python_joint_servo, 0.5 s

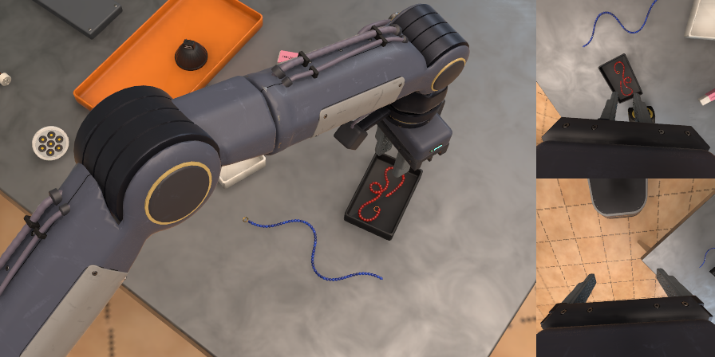R joints -38 36 -2 80 -15 76 42, 444 26 1040, 0 0 -100, 0 100 0, 110. L joints 21 52 -8 46 -13 74 -2, 588 475 895, 0 0 -100, -34 94 0, 27. Torso joints 489. Camera 352 71 1717, 8 44 -89, 98 -21 -1
right.servo_j([-0.671, 0.634, -0.035, 1.401, -0.266, 1.329, 0.732])
right.gripper.move(0.110)
left.servo_j([0.359, 0.899, -0.132, 0.811, -0.220, 1.291, -0.039])
left.gripper.move(0.027)
torso.move(0.489)

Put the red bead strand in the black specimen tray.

right.servo_j([-0.671, 0.635, -0.035, 1.400, -0.266, 1.329, 0.732])
left.servo_j([0.335, 0.828, -0.135, 0.822, -0.222, 1.356, -0.038])
left.gripper.move(0.060)
